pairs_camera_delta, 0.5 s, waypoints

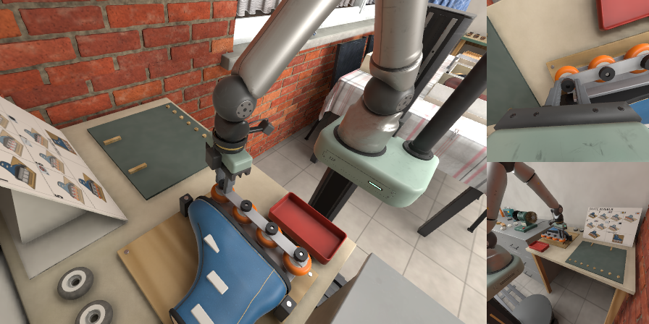R -46 50 564, -14 71 69, 55 63 -54, 26. Base. Camera 526, 14 -71 -69

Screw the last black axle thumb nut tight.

position x=+0 y=+0 z=-1 rotation rx=-8.1 ry=+42.3 rz=+40.8 grip=-4 | base forward=+0 left=+1 turn_left=+0.0
